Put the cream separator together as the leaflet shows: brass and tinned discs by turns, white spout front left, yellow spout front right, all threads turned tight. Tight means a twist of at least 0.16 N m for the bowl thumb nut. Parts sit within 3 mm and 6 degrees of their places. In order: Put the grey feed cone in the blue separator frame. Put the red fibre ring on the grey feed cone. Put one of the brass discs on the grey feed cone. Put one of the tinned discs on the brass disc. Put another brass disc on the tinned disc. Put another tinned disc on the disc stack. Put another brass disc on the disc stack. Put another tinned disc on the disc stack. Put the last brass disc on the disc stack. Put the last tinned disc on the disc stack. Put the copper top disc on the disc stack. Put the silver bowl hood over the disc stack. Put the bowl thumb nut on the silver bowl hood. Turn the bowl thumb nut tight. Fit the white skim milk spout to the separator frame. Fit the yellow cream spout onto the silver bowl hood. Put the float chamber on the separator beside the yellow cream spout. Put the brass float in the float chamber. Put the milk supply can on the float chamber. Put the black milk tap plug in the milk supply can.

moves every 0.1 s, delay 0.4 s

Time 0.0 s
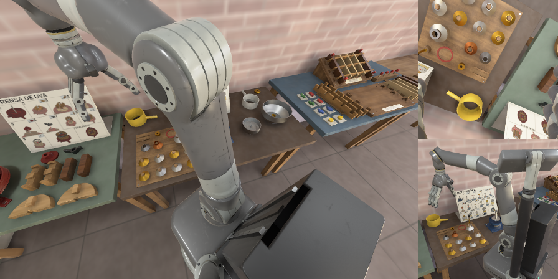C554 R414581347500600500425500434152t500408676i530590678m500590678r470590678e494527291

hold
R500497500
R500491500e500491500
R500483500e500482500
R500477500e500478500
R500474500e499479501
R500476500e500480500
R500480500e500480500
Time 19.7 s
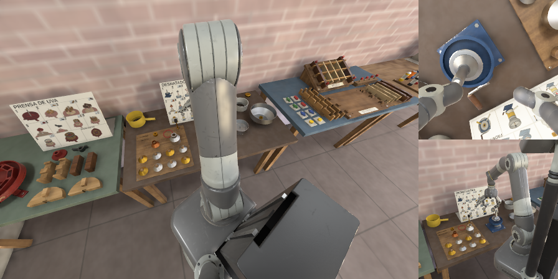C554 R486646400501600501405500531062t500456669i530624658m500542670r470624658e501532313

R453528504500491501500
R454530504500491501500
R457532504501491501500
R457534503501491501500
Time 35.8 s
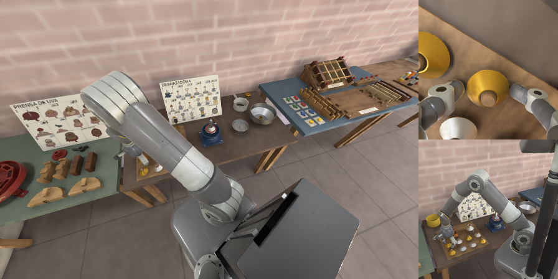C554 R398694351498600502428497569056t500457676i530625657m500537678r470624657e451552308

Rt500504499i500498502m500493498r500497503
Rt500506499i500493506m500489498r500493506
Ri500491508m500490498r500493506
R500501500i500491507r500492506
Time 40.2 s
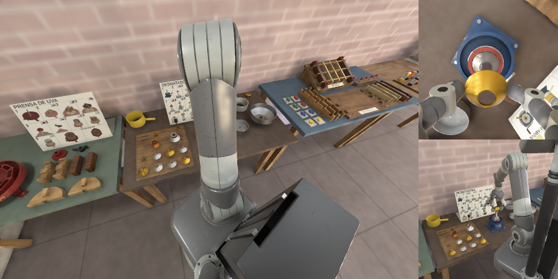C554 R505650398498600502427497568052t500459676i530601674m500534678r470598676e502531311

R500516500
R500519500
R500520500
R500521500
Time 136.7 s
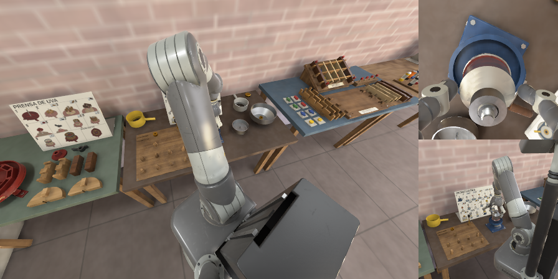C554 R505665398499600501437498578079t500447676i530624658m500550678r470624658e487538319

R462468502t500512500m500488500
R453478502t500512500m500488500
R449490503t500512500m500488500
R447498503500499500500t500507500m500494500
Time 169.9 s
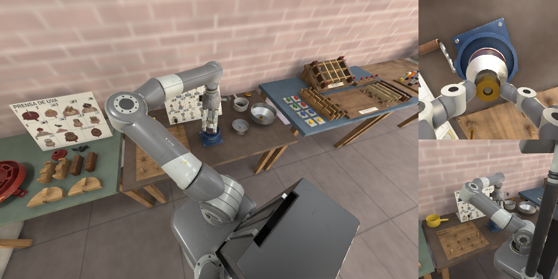C554 R505653398500600498490498401030t500471676i530606671m500525678r470595676e441575323

R500500500500481500500m500502500r500519487
R500500500500467500500r500513490
R500500500500453500500i500505496r500509493
R500499500500445500500i500505496r500505496
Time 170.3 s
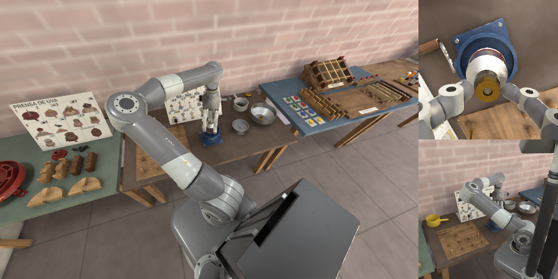C554 R505653397500600498496498400035t500469676i530610669m500528678r470610668e442574323

R500499500500443500500i500505496
R500500500500443500500i500505496
R500500500500444500500
R500499500501444500500
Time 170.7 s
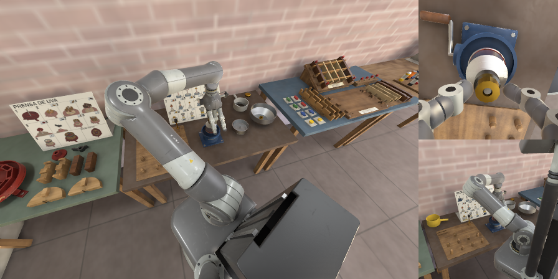C554 R505653398501600498567498426037t500469676i530621661m500530678r470624657e450561320

R500499500501443500500
R500499500500443500500i500502498e529479494
R500500500500444500500
R500500500500444500500
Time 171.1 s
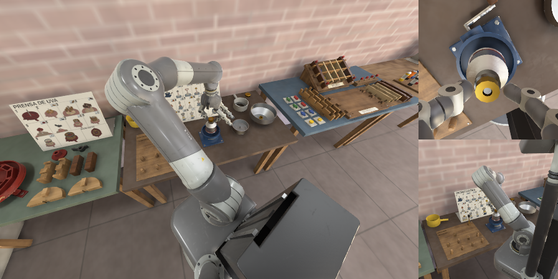C554 R505653398502600500600498494037t500469676i530623659m500530678r470625657e463547316

R500499500500443500500i500503497
R500499500500444500500
R500500500500446500500
R500500500500447500500
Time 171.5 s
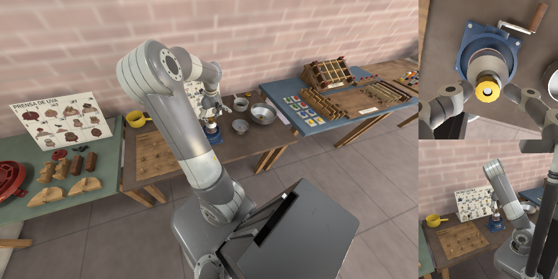C554 R505653398501600501568498573037t500469676i530622659m500530678r470625657e477539313

R500500500500448500500e515495500
R500500500500449500500
R499500500500449500500
R500500500500448501500
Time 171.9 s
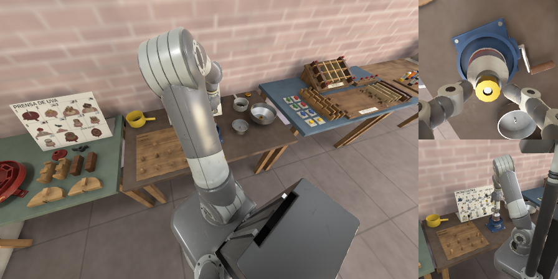C554 R505653398500600502490498599037t500469676i530622659m500530678r470625657e488535313

R500500500500448500500
R500500500500449500500
R500499500500449500500
R501500500500448500500
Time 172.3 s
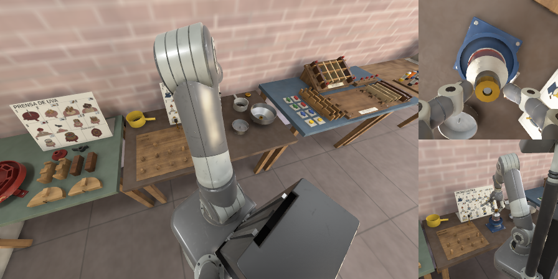C554 R504653398498600501421498562037t500469676i530622659m500530678r470625657e494533313

R500500499500449500500e506500502
R500500499500450500500t500502500i500502498m500498500
R500500500500458500500t500505500m500495500
R500500500500470500500
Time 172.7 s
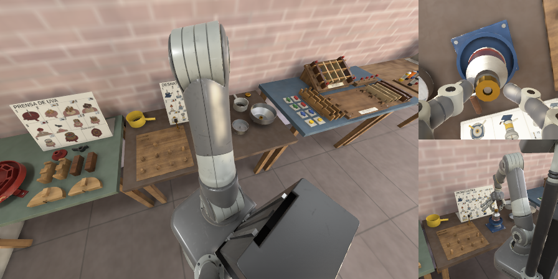C554 R505653398498600500401498486037t500469676i530622659m500530678r470625657e499533314

R499500500500483500500t500505500i500503497m500495500
R500500500500494500500t500505500m500495500
Rt500501500m500495500
Rt500503499m500497499
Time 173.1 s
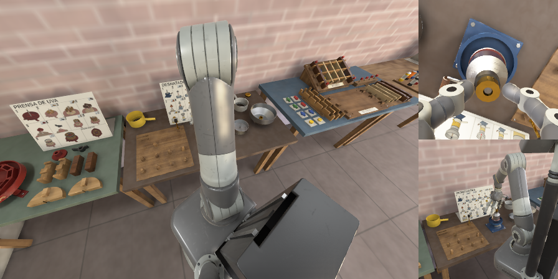C554 R504653397499600499429498430031t500472676i530621660m500526678r470625657e502532314

Rt500511496i500501499m500484494r500496504
R500500500500506500500t500520492i500498502m500472487r500493506
R500500500500515500500t500524490i500494505m500466484r500493506
R500500500500529500500i500492506r500492506
R500500500500543500500i500492506r500492506
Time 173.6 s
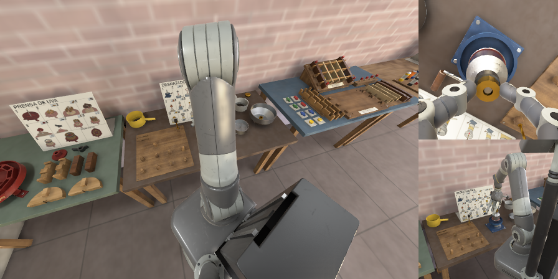C554 R505653397499600499432498426026t500474676i530621661m500523678r470624657e502532314

R499499500500549500500i500493505r500492506
R500499500500551500500i500494504r500492505
R500499500500551500500i500495503r500492505e488502498
R500499500500551500500r500492505
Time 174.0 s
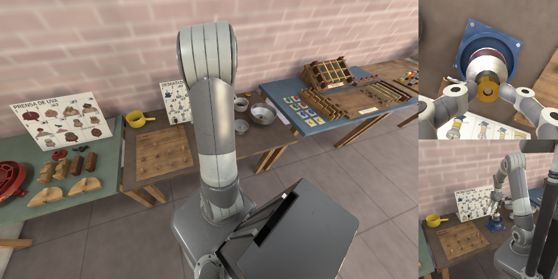C554 R505654398498600499412498453023t500475675i530614666m500522677r470616664e500533314

R500499500500551500500i500496502r500492505
R500499501500550500500i500496502
R500500501500551500500i500495503
R500499500500552500500i500495502r500499500
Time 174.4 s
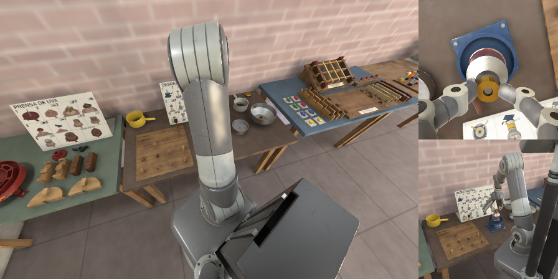C554 R505653398498600501404498528023t500475675i530607671m500522677r470607670e496533313

R500499500500552500500e482504499
R500500501500553500500
R500500500500553500500i500496502r500497501
R501499500500552500500
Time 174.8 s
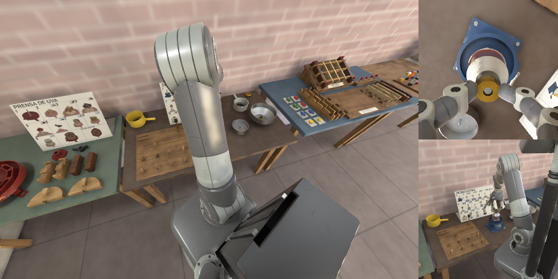C554 R505654398499600502453498588023t500475675i530602673m500522677r470600675e491534313

R501499500500546500500
R500499500500533500500i500498501r500497501
R500499501500519500500e487506502
R501500500500508500500
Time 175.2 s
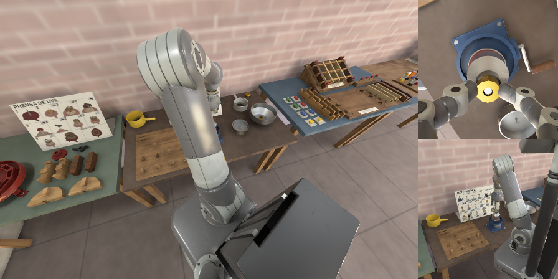C554 R505654398500600502532498595023t500475675i530598675m500522677r470598675e482537313

hold
hold
hold
R500499500499507499500
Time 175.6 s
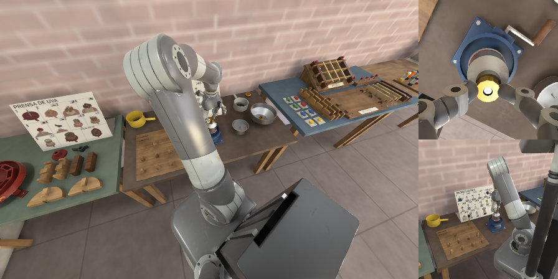C554 R505654398501600502569498572023t500475675i530595676m500522677r470595676e477539313

R501499500499514500500
R500500500500515500500
R500500500500514500500
R500499500500509500500
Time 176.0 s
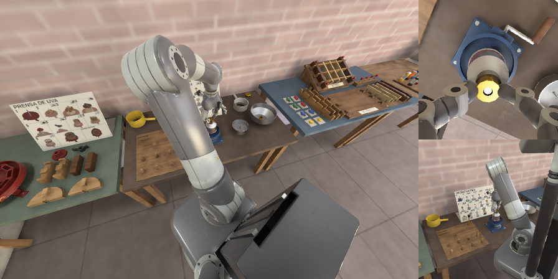C554 R505654398501600502570498572023t500475675i530595676m500522677r470595676e476539313

R500499500500504500500
R501500500
hold
R501500500500502500500
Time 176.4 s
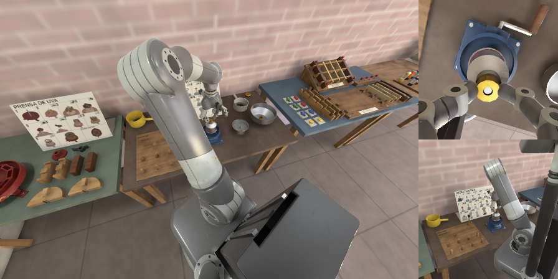C554 R505654398502600501583498556023t500475675i530595676m500522677r470595676e474540314

R501500500500507500500
R501500500500513500500
R500500500500516500500
R500500501500515500500
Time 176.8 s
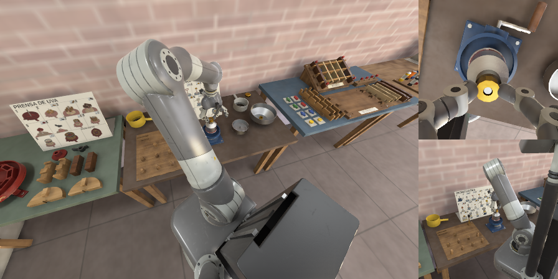C554 R505654398501600501584498555023t500475675i530595676m500522677r470595676e473541314

R500500501500510500500
R500500501
hold
hold
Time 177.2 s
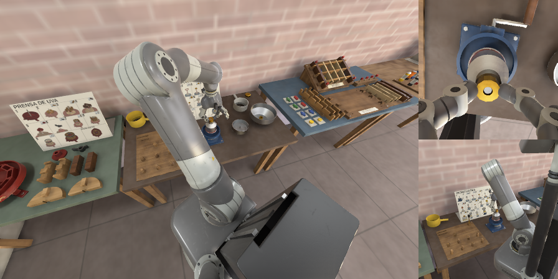C554 R505654397502600501592498538024t500475675i530595676m500522678r470595676e471542314

Rt500512496m500482494
Rt500499500m500499500
Rt500498500m500501500
Rt500498500m500503500
Rt500498500m500503500
hold
Rt500498500
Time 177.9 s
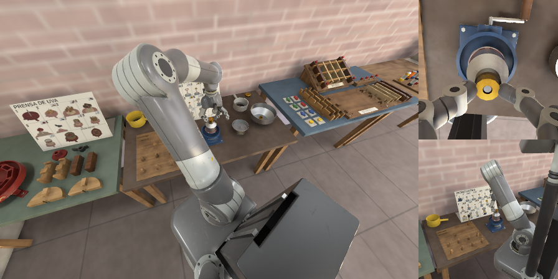C554 R505653397502600501594498535027t500473676i530595676m500523678r470595676e470542314

hold
R500498500t500495500i500511494m500506500r500511494
R500493500t500496500i500517491r500517491
R500487500i500523486r500517491
R500480499r500519488
